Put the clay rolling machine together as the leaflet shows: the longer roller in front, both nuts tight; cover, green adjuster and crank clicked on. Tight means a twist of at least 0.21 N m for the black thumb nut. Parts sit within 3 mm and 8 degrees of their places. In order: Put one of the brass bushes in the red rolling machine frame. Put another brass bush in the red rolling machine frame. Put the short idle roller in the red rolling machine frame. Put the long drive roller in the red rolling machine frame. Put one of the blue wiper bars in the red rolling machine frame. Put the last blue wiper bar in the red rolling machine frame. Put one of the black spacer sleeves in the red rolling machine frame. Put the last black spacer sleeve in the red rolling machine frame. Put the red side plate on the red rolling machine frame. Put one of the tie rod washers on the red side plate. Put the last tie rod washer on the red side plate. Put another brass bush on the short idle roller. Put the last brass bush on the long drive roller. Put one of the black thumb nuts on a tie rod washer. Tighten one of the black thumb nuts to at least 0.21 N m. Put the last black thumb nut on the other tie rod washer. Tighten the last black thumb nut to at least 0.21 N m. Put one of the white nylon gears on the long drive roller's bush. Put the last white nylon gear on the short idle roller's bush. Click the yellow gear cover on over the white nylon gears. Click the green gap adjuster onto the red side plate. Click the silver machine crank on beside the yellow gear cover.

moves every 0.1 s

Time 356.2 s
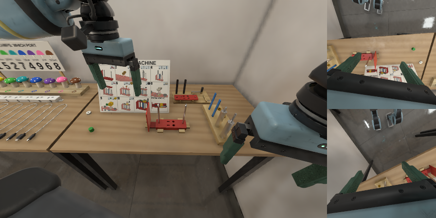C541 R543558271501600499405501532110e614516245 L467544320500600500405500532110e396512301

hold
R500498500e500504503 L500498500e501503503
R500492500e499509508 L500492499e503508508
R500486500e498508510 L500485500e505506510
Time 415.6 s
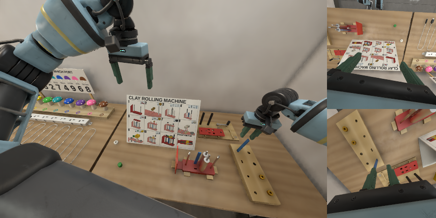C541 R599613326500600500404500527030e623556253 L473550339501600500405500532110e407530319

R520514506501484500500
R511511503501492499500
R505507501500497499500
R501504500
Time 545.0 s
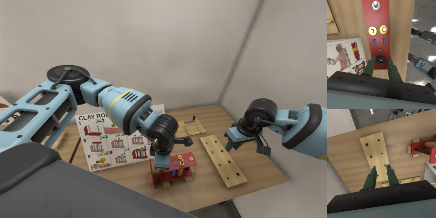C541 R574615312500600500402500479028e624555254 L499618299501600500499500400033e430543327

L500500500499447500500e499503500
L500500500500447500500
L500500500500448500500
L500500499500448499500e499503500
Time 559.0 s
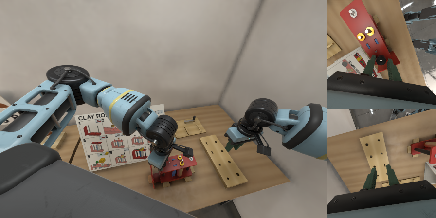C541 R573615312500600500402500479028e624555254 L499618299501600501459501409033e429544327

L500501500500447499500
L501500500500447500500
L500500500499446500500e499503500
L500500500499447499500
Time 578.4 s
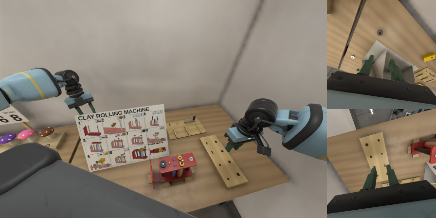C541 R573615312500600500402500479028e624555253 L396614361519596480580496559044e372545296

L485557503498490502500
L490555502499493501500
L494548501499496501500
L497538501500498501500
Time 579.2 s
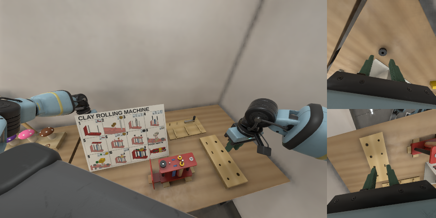C541 R573615312500600500402500479028e624554254 L391645362519596480573500568044e380557304

hold
hold
hold
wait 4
L500509500
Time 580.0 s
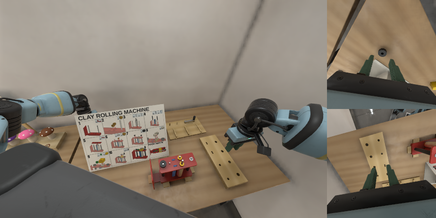C541 R573615312500600500402500479028e624555254 L391645362519596480573500568044e380558304

L500518500500500501500
L500520501
L500517502501499500500
L500510500
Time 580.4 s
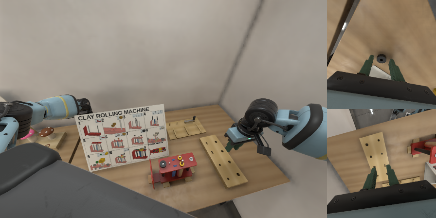C541 R573615312500600500402500479028e624555253 L391653362519596480573500569044e383562306

L500504499
Le502497503
hold
hold
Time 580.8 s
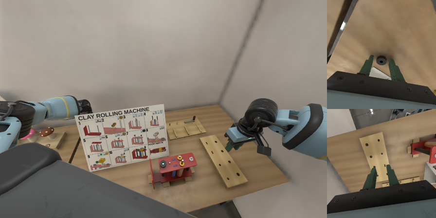C541 R573615312500600500402500479028e624554254 L391654362519596481573499569044e384561307

L500500500500500501472
hold
L500500500500500500500
L500500500
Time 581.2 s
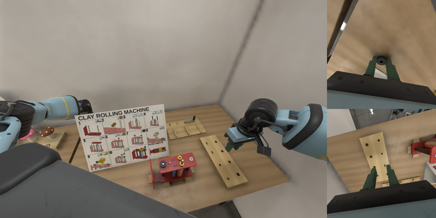C541 R573615312500600500402500479028e624555254 L391654362518596481573500569027e384561307

hold
hold
L500498500
L500489500
L500478500
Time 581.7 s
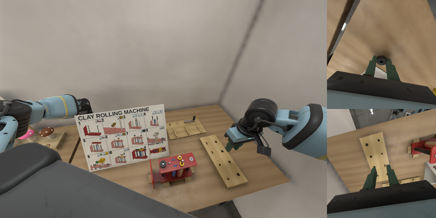C541 R573615312500600500402500479028e624555253 L391650362518596481573500569027e383560306

L502465500500501499500
L505455500500503499500
L509448501501507499500
L514444502503511498500
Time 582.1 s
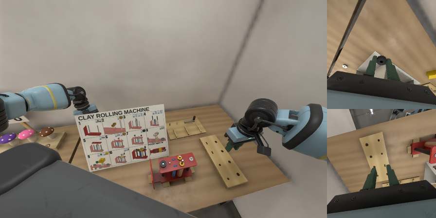C541 R573615312500600500402500479028e624555254 L394630363518597481578497563027e377552301

L520444502504515497500
L525446502505519496500
L531449502506524495500
L537453501507529495500e503485502
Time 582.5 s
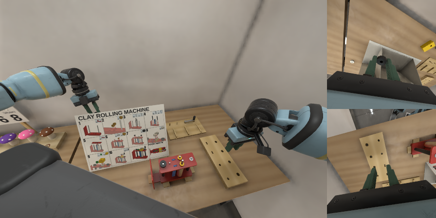C541 R573615312500600500402500479028e624555254 L406606363519597485593488534027e374545298

L543457501509534494500e506484505
L547462500510537494500
L548470498510539494500
L548474497511540494500
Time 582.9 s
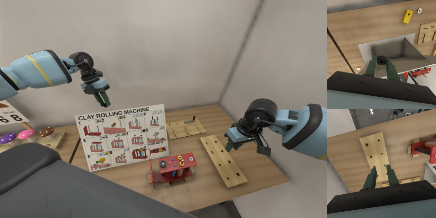C541 R573615312500600500402500479028e624555254 L427590363519598489594479475027e377539301

L548479495511540495500
L547483493511541496500
L547487492511541496500e514491511
L546490490511541496500e514491510
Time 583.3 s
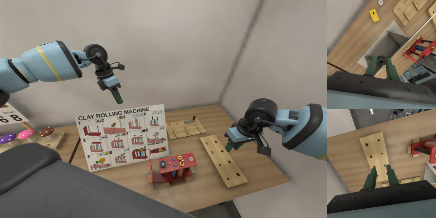C541 R573615312500600500402500479028e624554253 L448583359519598494559484421027e383535306

L545493488511541497500e515494511
L544495487512540498500e516494511
L544499486511540498500
L544498484511541498500
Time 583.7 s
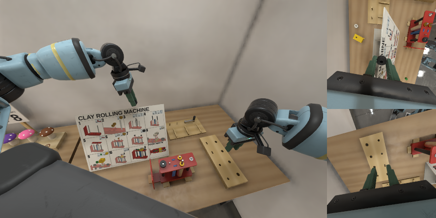C541 R573615312500600500402500479028e624555254 L467581353520598499500499400027e390533311

L542502482511541499500
L541503481512540500500
L541505479512541501500e523496512
L541507477511541501500e525497512
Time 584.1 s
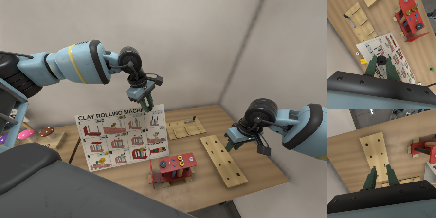C541 R573615312500600500402500479028e624554254 L486583344520598505441516421027e400532316

L540508476511541502500e527498512
L539509475512540502500e528498511
L538512472512541503500e531500511
L538514471511541503500e533501510
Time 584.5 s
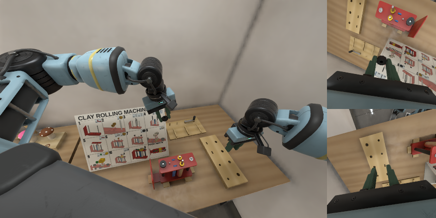C541 R573615312500600500402500479028e624555254 L503588332520597510406522474027e413532322

L537516470511540504500e536501509
L537519468512540504500e539502508
L536522466512540505500e542504507
L534525466511539505500e545505504
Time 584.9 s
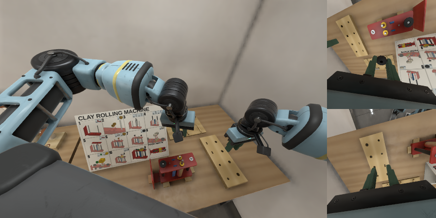C541 R573615312500600500402500479028e624555254 L519597318521597514408514538027e430533325

L531529467510537505500
L526529472509531505500
L518527479506521504500
L510522488504512502500
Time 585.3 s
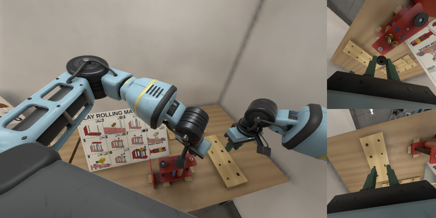C541 R573615312500600500402500479028e623555254 L529610307520596518431501572027e448537326

L504517495
L501510498500502500500
L500505499
L500502500500500500500
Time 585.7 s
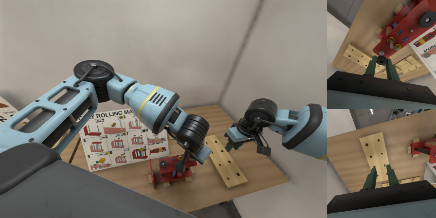C541 R573615312500600500402500479028e624555254 L530614306521596518433501574027e450540326

hold
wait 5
L500502500
L500503499
L500504499501500501500
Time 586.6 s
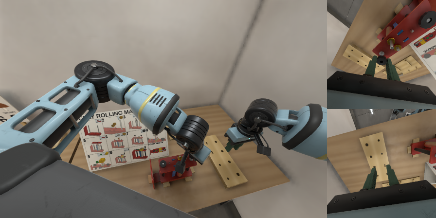C541 R573615312500600500402500479028e624555254 L530615306521596518433501574027e451540326

L500504499
L500504499
L500504500
L500505500
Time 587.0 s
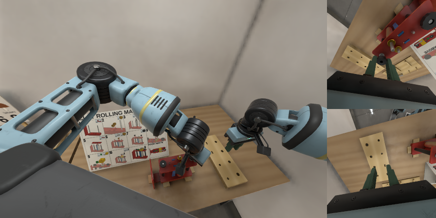C541 R573615312500600500402500479028e624555254 L530616306520596519433499574027e452541326

L500505500
L500505499
L500504500
L499502500
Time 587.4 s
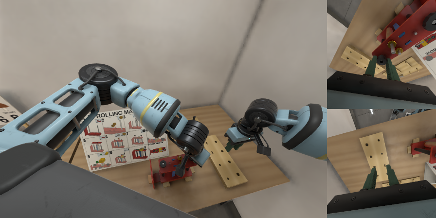C541 R573615312500600500402500479028e624555254 L530618306520596518433500574027e452542326

hold
hold
hold
L499501500500500500513
hold
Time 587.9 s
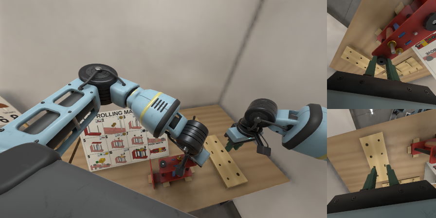C541 R573615312500600500402500479028e624555254 L530618306520596518433500574031e452542326

hold
hold
L500499500499500501500
L500500500494500507500
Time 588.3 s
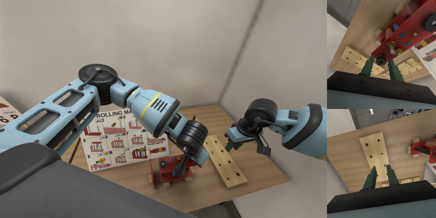C541 R573615312500600500402500479028e624555254 L530618306519596518433500574040e452542326

L500500500489500513500
L501501499487500513500
L500502499489500511500
L499502500494500507500
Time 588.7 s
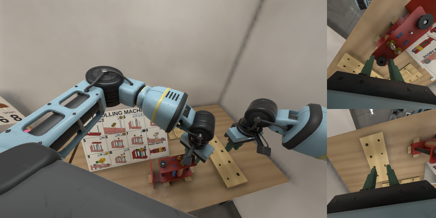C541 R573615312500600500402500479028e624555254 L530619305501600501433500574040e457544325

hold
hold
L501499499500500500494
L501499500500496500500
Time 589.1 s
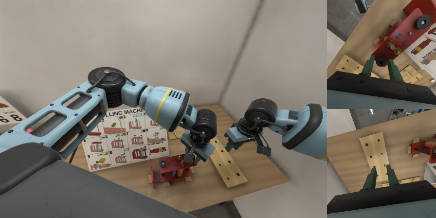C541 R573615312500600500402500479028e624555254 L530619305499600499433500574034e458544324

L501500500501477500500
L500500500501458500500e501496500
L500500500501449500500
L500500501501448500500
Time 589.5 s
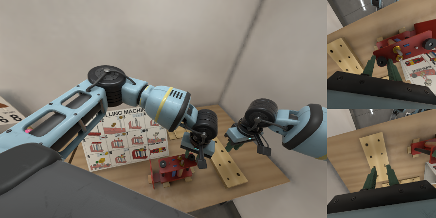C541 R573615312500600500402500479028e624555253 L530619305499600500404499529034e458543324

L500499501501448500500
L499500500500448500500e500496499
L500500500500447500500
L500500500501447500500
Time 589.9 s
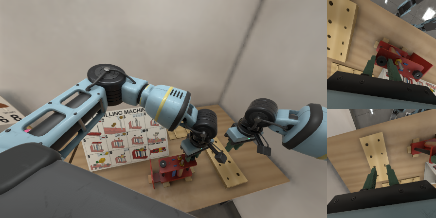C541 R574615312500600500402500479028e624554254 L530619306499600500413499451034e459542324

L500501499500448501500
L500500500500448501500e502496499
L500500500501448500500
L500500500501447500500
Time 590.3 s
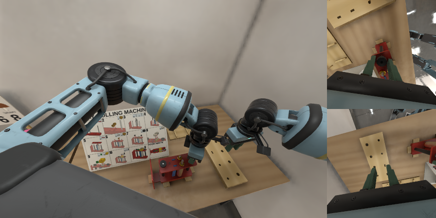C541 R574615312500600500402500479028e624555254 L530619305499600499474499403034e459541324

L500500500501447500500
L500499500501448501500
L500500500501448501500e502494499
L500500500501448500500
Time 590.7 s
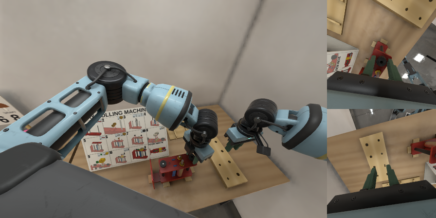C541 R573615312500600500402500479028e624555254 L530619305498600499552500415034e460539323

L500500499501448500500
L500500500500447500500e501494499
L500500500500447500500
L500500500501447501500
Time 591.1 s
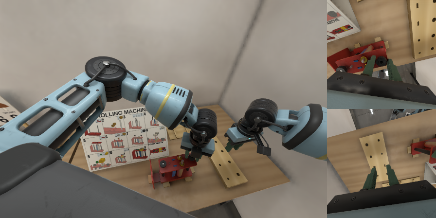C541 R573615312500600500402500479028e624555254 L530619305499600499598500479034e460537323

L500500500501448501500
L500500500501452500500
L500500500500470500500
L500500500500489500500
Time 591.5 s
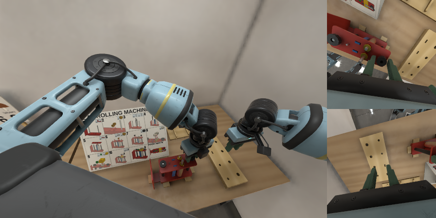C541 R573615312500600500402500479028e624554254 L530619305499600499590501543034e460535323

hold
L500500500500501500482
hold
hold
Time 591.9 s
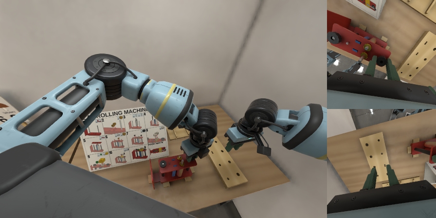C541 R573615312500600500402500479028e624555254 L530619305499600499590501544027e460535323

hold
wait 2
L500500500500503500500
L500500500500522500500
L500500500499543500500e499502501
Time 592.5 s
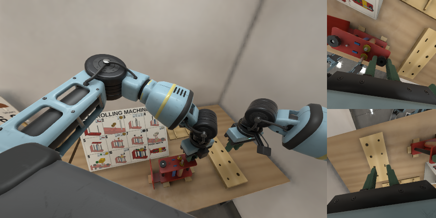C541 R573615312500600500402500479028e624555254 L530619305499600499595501531026e460536323

L500500500499551499500
L500500500499553499500
L500500500499553500500
L500500500499553500500
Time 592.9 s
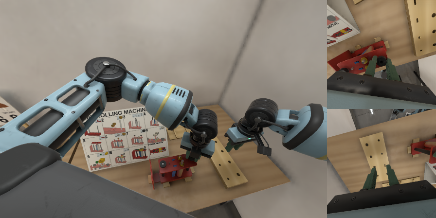C541 R573615312500600500402500479028e624554253 L530619305499600500588501453026e460538323

L500500500499553499500
L500500500498553499500e499502500
L501500500498552500500
L501500500499553500500
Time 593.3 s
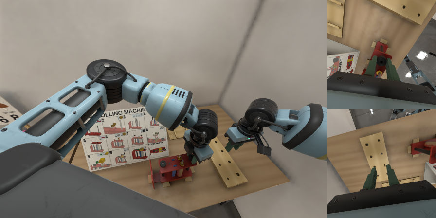C541 R574615312500600500402500479028e624554254 L530619305498600500527500404026e460539323

L501500500499554499500
L501500500498553499500
L501500500498553500500
L501500500498553500500
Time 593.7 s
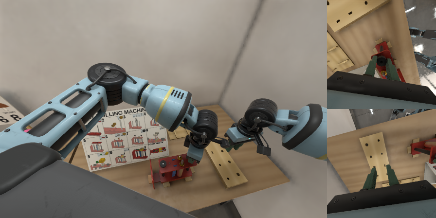C541 R573615312500600500402500479028e624555254 L530619305499600501448500414026e459541324

L501500500498553500500e499502501
L501500499498553500500
L500500499498552500500
L500500499498553500500
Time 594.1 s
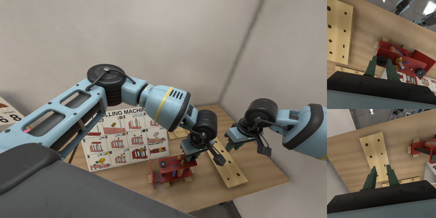C541 R573615312500600500402500479028e624554253 L530619305500600501402500478026e458542324

L500500499498553501500
L500500499498553501500e501501499
L500500499499553500500
L500500499499553500500
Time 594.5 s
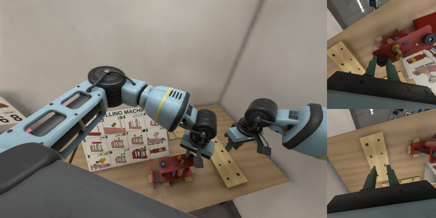C541 R574615312500600500402500479028e624554254 L530619305500600500417500556026e458544324

L500500499499553500500
L500500499499553500500
L500500499499554500500
L500500499498549500500e500500500
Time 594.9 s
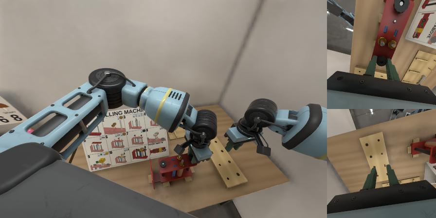C541 R573615312500600500402500479028e624555254 L530619305500600500484499599026e458545324

L500500500498530500500
L500500500499510500500
L500500500499502500500
hold
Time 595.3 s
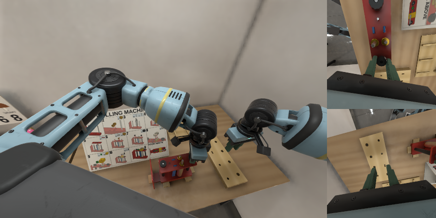C541 R573615312500600500402500479028e624555254 L530619305499600500511500599026e458545324

hold
L500500500499500500510
L500500500499500500507
hold
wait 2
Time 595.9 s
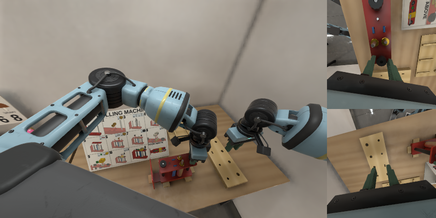C541 R573615312500600500402500479028e624555254 L530619305499600500511500599033e458545324

hold
L500500500500496500500
L500500500500477500500
L500500500500458500500
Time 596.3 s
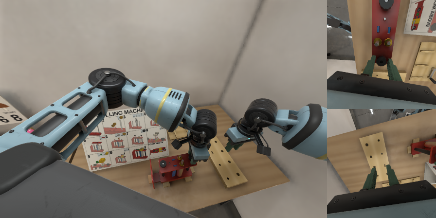C541 R573615312500600500402500479028e624555254 L530619305500600499487501599033e458545325

L500500500500449500500
L500500500500447500500e500496500
L500500500501447500500
L500500500501447500500
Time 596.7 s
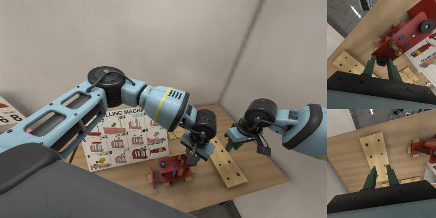C541 R573615312500600500402500479028e624555254 L530619305500600500419500559033e458544324

L500500500500447500500
L500500500500448500500
L500500500500447500500e501496499
L500500500501446500500
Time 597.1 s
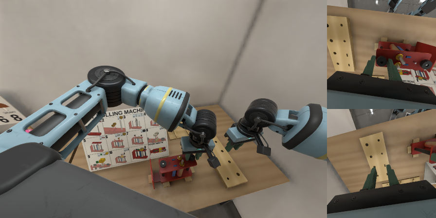C541 R574615312500600500402500479028e624555254 L530619306500600500402500483033e458543324

L500500500501447500500
L500501500500447500500
L500500501500446500500
L500499501501447500500e502495500
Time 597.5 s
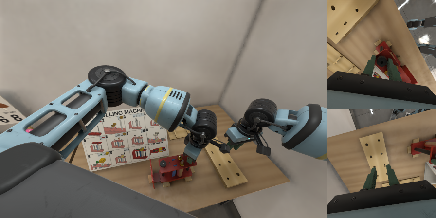C541 R574615312500600500402500479028e624555254 L530619306500600501445500416033e458543324

L500499500501447500500
L500500499500447500500
L500500500500447500500
L499500500501447500500e502495498
